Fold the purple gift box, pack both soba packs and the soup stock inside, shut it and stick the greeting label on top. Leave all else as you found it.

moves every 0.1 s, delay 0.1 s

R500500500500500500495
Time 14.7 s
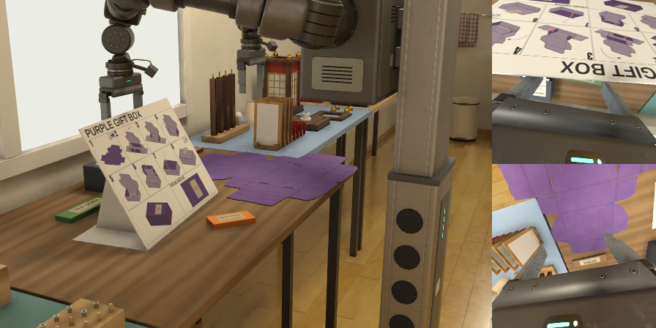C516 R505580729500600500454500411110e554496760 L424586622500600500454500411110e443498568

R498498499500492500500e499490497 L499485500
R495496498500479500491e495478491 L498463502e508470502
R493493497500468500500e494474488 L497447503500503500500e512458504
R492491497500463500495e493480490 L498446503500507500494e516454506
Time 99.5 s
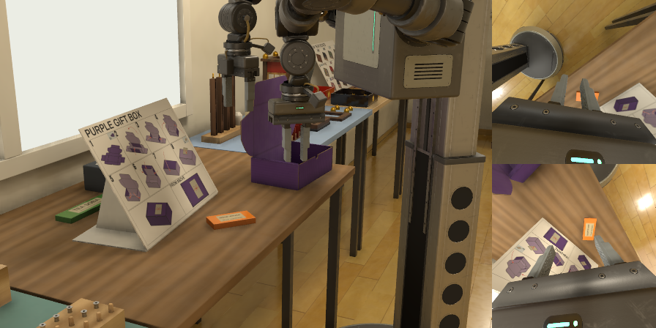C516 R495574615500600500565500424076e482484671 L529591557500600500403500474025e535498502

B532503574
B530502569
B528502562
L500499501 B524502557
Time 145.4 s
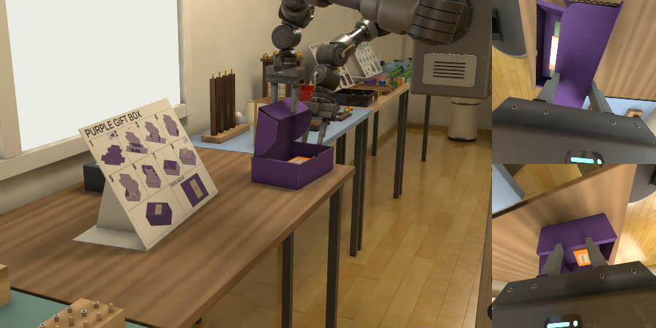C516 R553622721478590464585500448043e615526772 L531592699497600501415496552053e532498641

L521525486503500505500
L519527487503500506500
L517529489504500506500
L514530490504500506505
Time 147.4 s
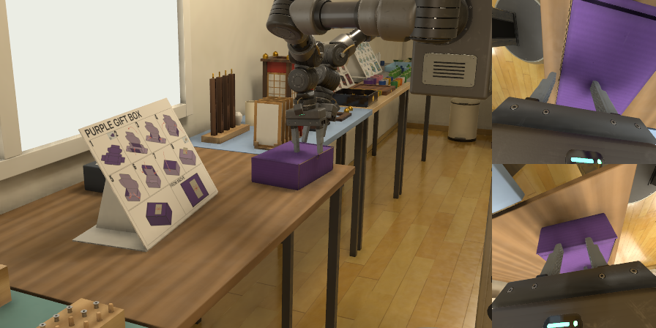C516 R553622721478590464585500448043e615526772 L548621688509599495415510552066e529519641

L500503500500500500503
hold
hold
L499503500
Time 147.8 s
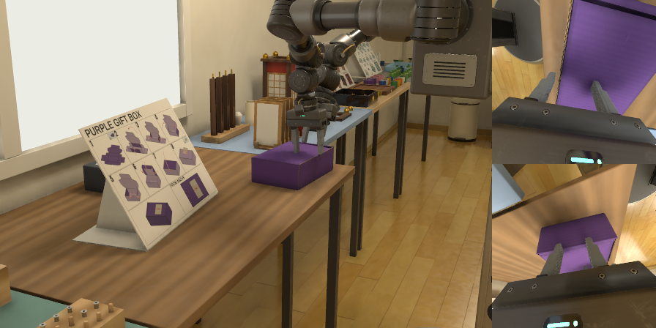C516 R553622721478591464585500448043e615526772 L548621688508600495415509552069e529519641

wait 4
R505486507501500500500 L493485494500500499488
R510470513502499501497 L485469487502499499460e482473478
R511466515505495505500 L471466475504499500461e472470462
R510477508509491509495 L464478465506500500460e467479450
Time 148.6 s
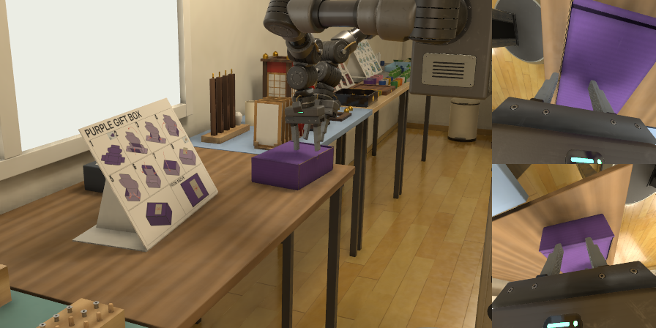C516 R554617723478591465586501448044e617522774 L545616686508600496415509552050e526515637

R508486505511489511500 L457488459507500500464e466488442
R505488505511489512500 L454491459508500500500e469489438
R505490506511489511500 L455492459508500500500e474491437
R507490506511489512495 L459492462507500500500
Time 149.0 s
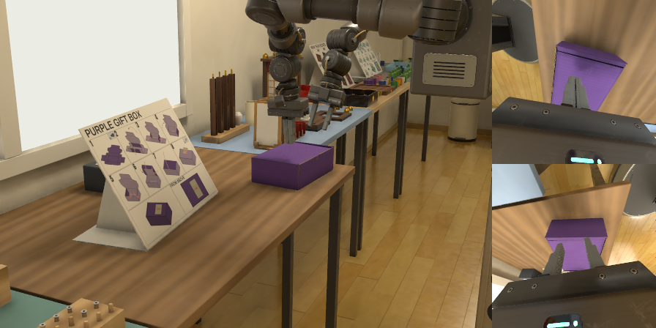C516 R558610726469591473590519461039e623516777 L530610672508600505415504552000e514509617

R508488506511489513500 L473493474505499501500
R508488505509489514500
R507488505508489514500 L499499499
R507489506507489514495
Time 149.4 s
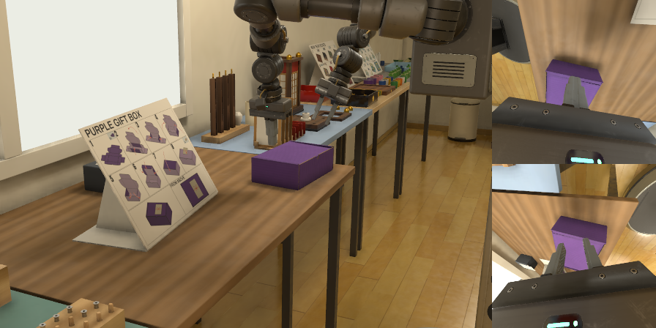C516 R560605728457588480590538478034e630515780 L520607661507599513414499552000e509507600

R506488505507489515500
R506487504507489515500
R507487502506489515500
R507487502505488516500
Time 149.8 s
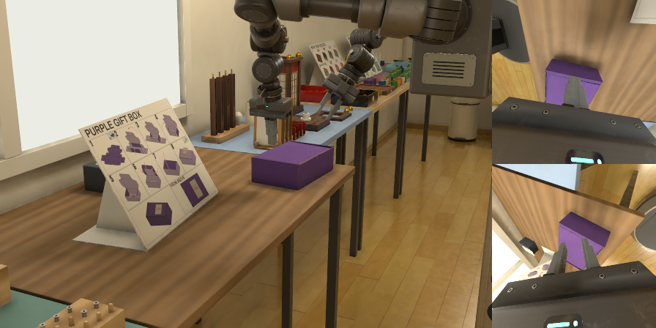C516 R563601730444580480583556495029e642517784 L520607661507599512414500552000e509507600

R507487503503488516500
R507487503502489517500e540513503
R507487503502489517500
R507486502502489517500
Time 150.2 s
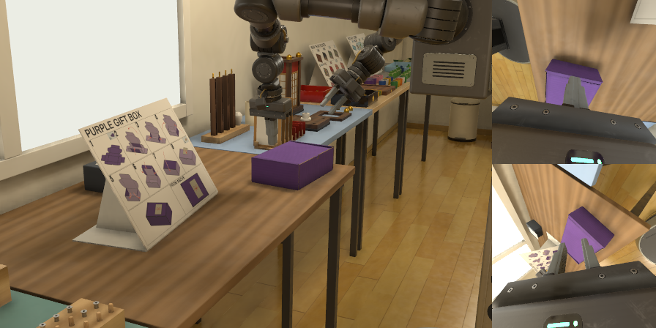C516 R565596731432569474569572510029e657522787 L520607661507599512414499552000e509507600

R507486502502489517500
R507486502501489516500
R505492502501493511500
R503496501
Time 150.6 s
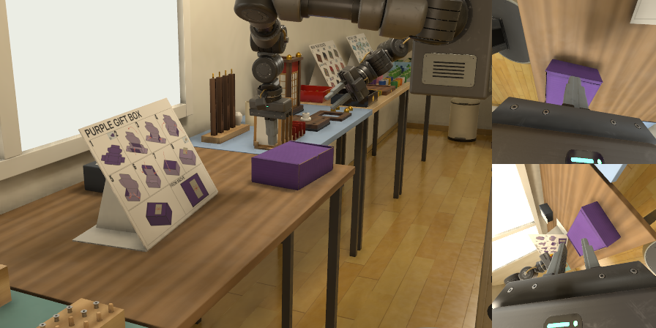C516 R568591732423553465550584520029e670526787 L520607661507599512414499552000e509507600

hold
hold
hold
R500500500 B501500503
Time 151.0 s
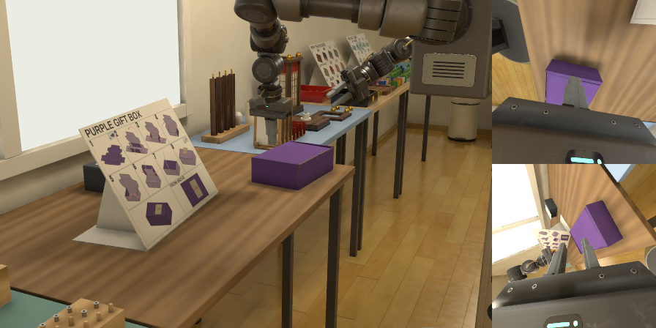C516 R568590732422550463545587522029e672526787 L520607661507599512414499552000e509507600

B505500511
B511500524
L498501499 B517501538
R496501499 B523501550
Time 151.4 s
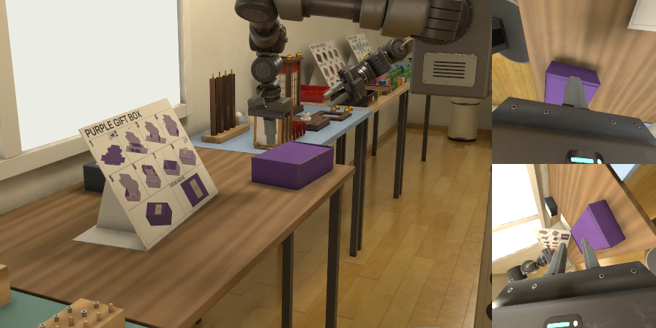C516 R564589731423550461544587523029e665526788 L518607658506599512413499549000e508507597

L497502498 B527501559
R498500498 B531502567
R499500499500499500500 B534502574
B536503578
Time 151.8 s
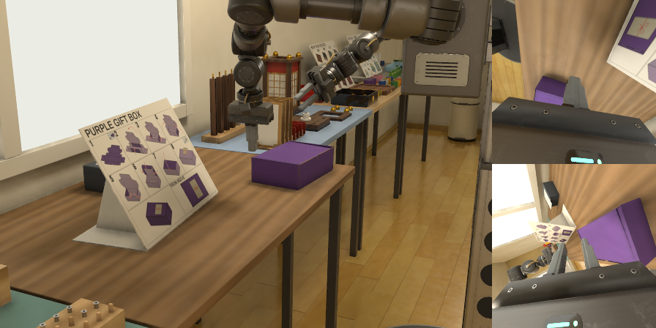C516 R538590720430550449540587530029e629526793 L504607641504599513406500534000e505507579

B537503580
B537503580
B536503575
B533502572
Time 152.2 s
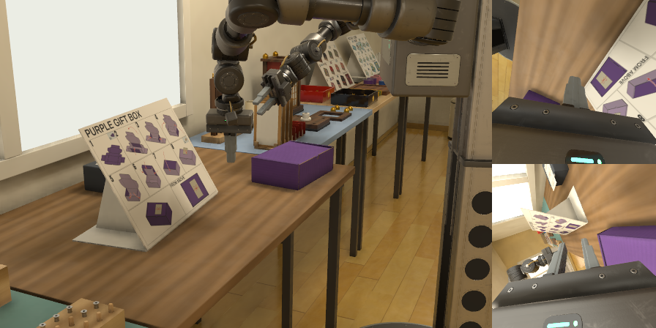C516 R505590698444550434532587538029e577526790 L490608613501599514401500512000e506507553

B530502566
B527502558
B522501548
B516501534
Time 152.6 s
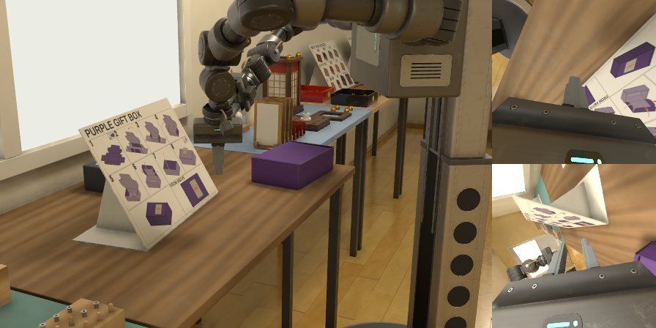C516 R483590674458550424524587544029e535526779 L485607588498599514400500492000e512507532

R502499502 B510501522
R503499503500501500500 L502498502
L501498503
L501499502
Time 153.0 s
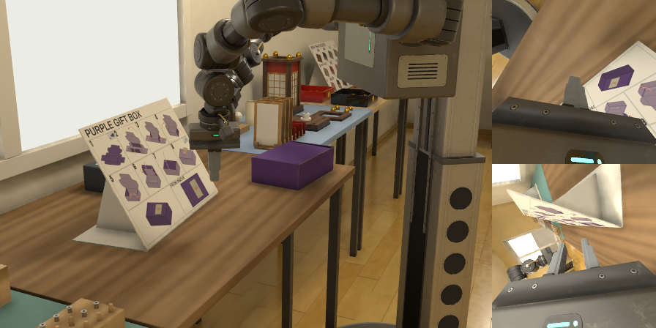C516 R475590665464550422521586546029e521526773 L483608579498599514401500485000e514507525

hold
hold
hold
hold
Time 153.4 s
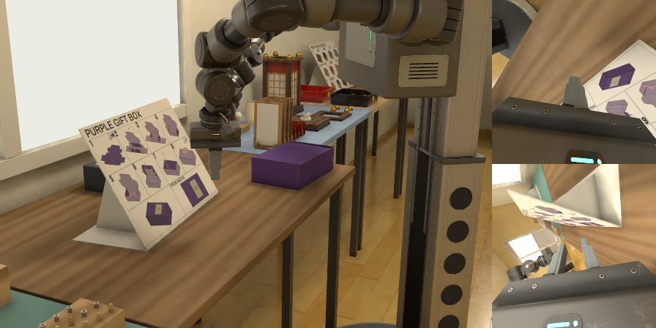C516 R476590665463550422522586545029e521526773 L484607579497599514401499485000e514507525

hold
hold
hold
hold
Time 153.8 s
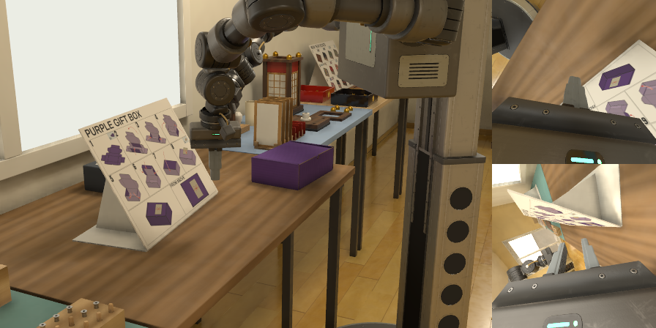C516 R476590665463550422521586545029e521526773 L484607579497599514401499485000e514507525

R502514512
R500526524
R486532527500499500500
R467526520
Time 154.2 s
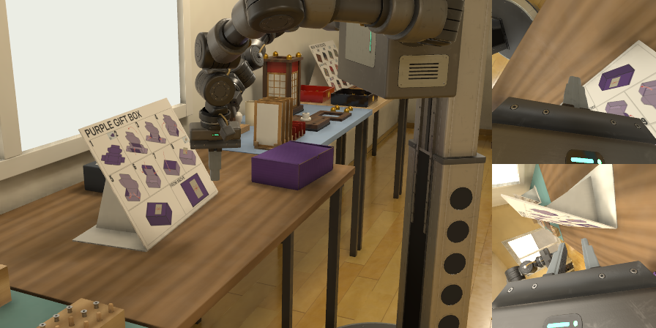C516 R476594669463550422522586546029e523528774 L484608579497599514401500485000e514507525

R453520511
R448516506e474505480
R446513503
R447511503500500500500
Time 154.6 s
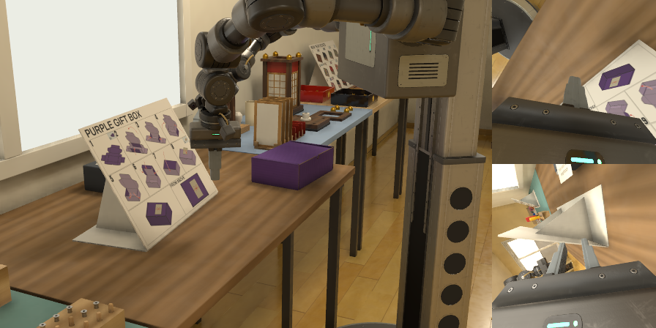C516 R461603675464550421521587545029e518531770 L484608579497599514401499485000e514507525

R447511503
R447510502
R446510501501500500500
R450508500
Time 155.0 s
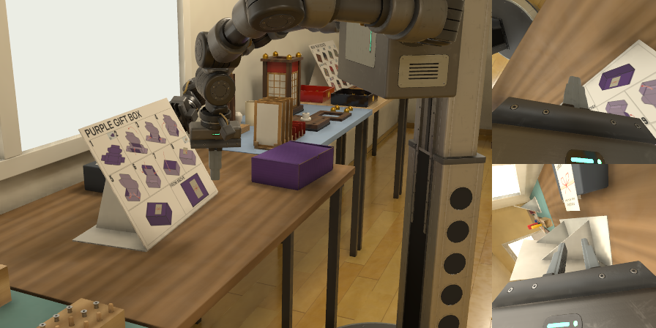C516 R440607675465550421521587545029e508535760 L484607579497599514401499485000e514507525

R466506501
R485503501
R498500501500500501500
hold
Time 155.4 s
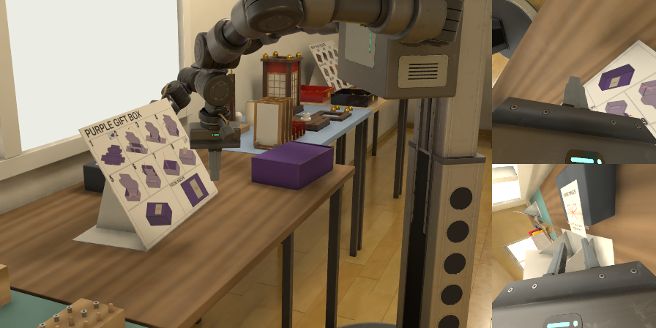C516 R426610675465550421521586546029e501538750 L483608579498599514401500485000e514507525

hold
hold
R498516496493500503500
R497530492487500506500
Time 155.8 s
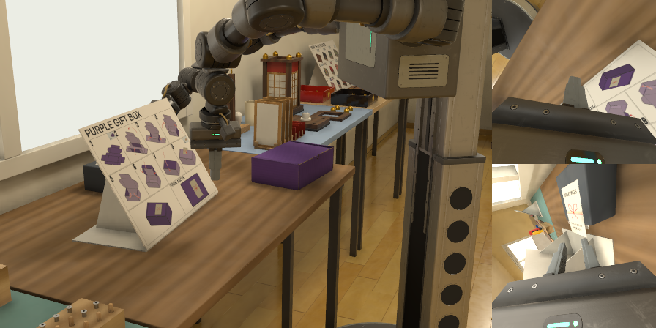C516 R427610675465550421520587546029e502538750 L484607579497599514401499485000e514507525

R497538488485500506500
R494529485487501506500
R493517481
R493508478
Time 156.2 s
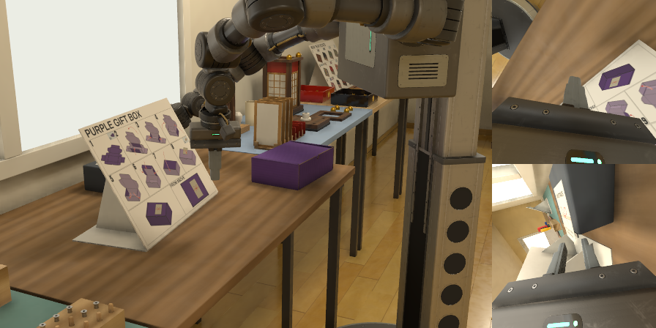C516 R425621671462534414514594531029e503556742 L484607579497599514401499485000e514507525

R491501476
R492501478500500500471
R494499485
R497497494
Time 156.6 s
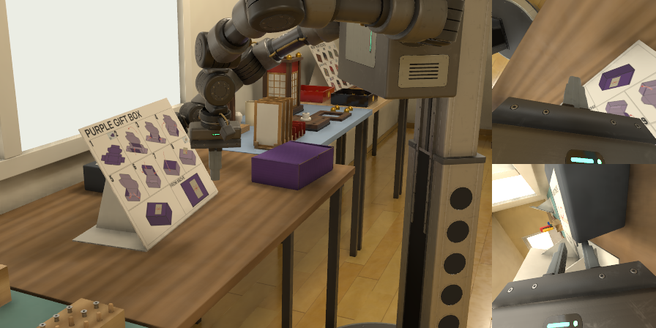C516 R422623663462531413513595528028e501561734 L484607579497599514401499485000e514507525

R499495499
R501496501
hold
hold
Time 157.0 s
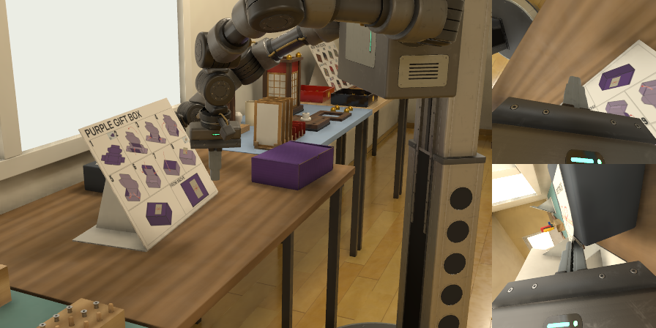C516 R421621661462531413513595528002e501560734 L484607579497599514401499485000e514507525

hold
hold
R498490502498500496500
R495479503496500491500
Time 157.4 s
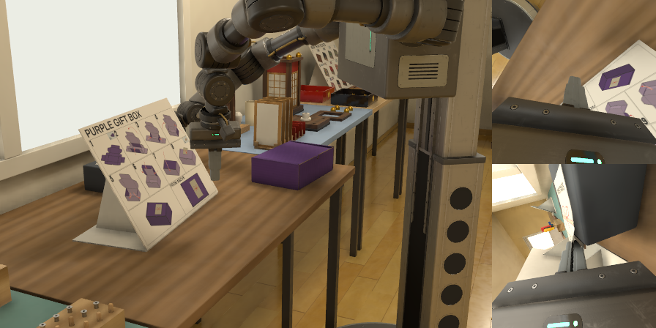C516 R421621661462531413513595528001e501560734 L484608579497599514401500485000e514507525

R492471504495500489500
R493471503496500490500
R493472503497500492500e493479505
R493471503498500494500
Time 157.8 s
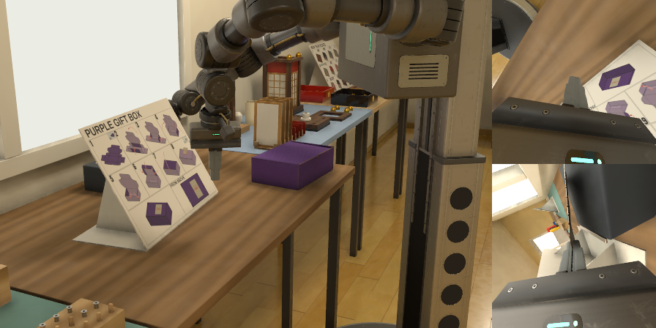C516 R419611662465530411525594522000e499555736 L484607579497599514401499485000e514507525

R493471504498500496500
R494473503499500497500
R496482502
hold
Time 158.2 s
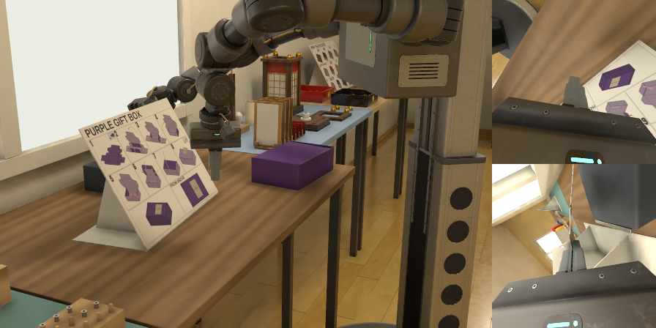C516 R416601663467531411530593521000e497547739 L484607579497599514401500485000e514507525

hold
R500500500499500500500
hold
hold
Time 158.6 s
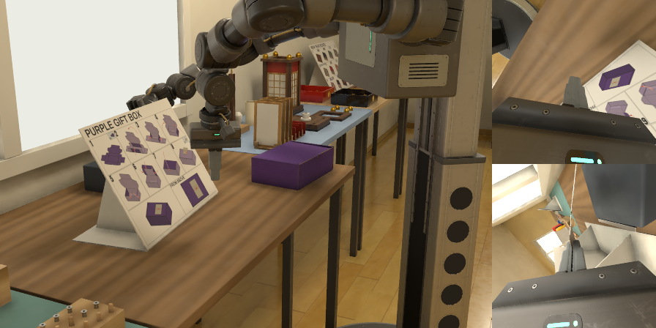C516 R416600664467530411531593520000e497546739 L484608579497599514401500485000e514507525

R519492508
R539485517
R553480525
R555480525
